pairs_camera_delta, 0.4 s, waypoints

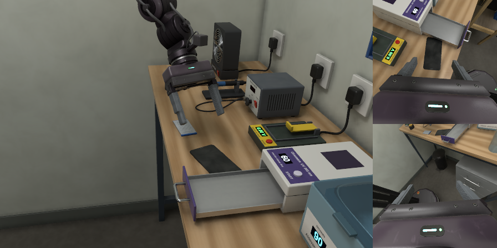R -278 132 263, 29 19 94, 81 47 -35, 110. L 35 -22 745, 30 94 -12, -87 23 -43, 90. Camera 441, 2 -87 -49

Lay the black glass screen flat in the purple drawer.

R: position x=+0 y=+0 z=+0 rotation rx=+0.1 ry=+0.0 rz=-0.1 | L: position x=+13 y=+23 z=+4 rotation rx=+1.0 ry=+0.1 rz=+0.8
